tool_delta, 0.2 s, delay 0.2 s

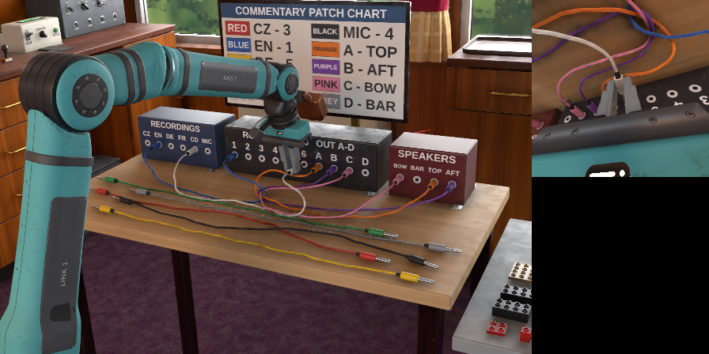R 33 579 1539, 13 98 18, -82 0 57, 13. Camera 648, -2 36 93, 100 5 0

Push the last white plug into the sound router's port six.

R490505512497500487487
